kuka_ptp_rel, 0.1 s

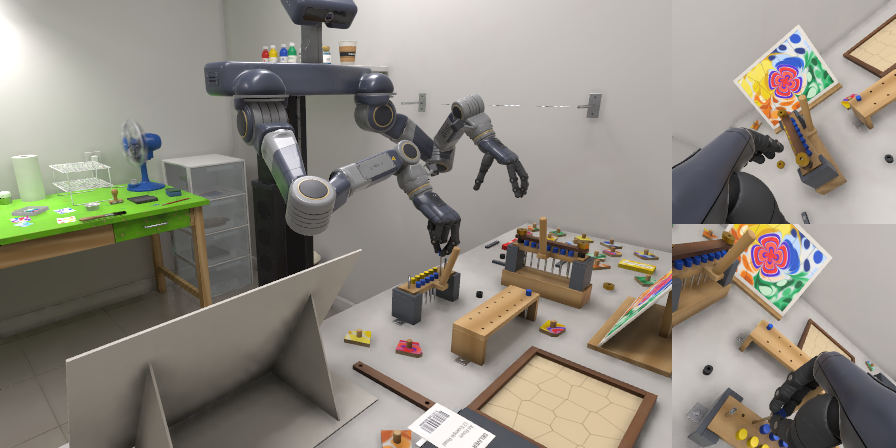R joints 13 62 -85 103 25 -95 80, 452 22 144, 0 0 -100, 100 1 0, 2, tips 15 37 124, 23 52 124, 5 56 125, -10 43 56, -22 42 51. L joints 67 63 -65 118 51 -92 33, 462 270 249, 0 0 -100, -100 0 0, 96, tips 15 12 123, 21 -106 124, 4 -106 125, -13 -107 122, -28 -104 102. Torso joints 615. Base. Camera 958 -848 509, -67 68 -29, 71 70 -1

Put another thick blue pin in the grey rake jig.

R: GRIP(0.0)
